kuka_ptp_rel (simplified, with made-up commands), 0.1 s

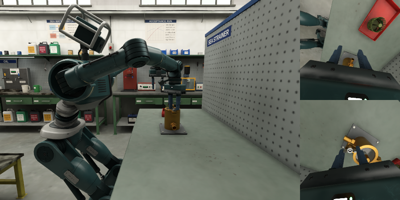R joints 111 20 -109 81 -68 82 15, 508 -77 144, 0 0 -100, -67 74 0, 36. L joints 126 45 -110 103 -65 91 -26, 436 202 226, 1 0 -100, 98 17 1, 49. Torso joints 267. Base. Camera 373 -905 315, 1 99 -16, 100 -1 0

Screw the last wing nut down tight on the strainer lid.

R: PTP_REL {A1 -0.01, A2 -0.01, A3 0.01, A4 -0.02, A5 0.00, A6 0.00, A7 -0.07}
R: GRIP(48.4)
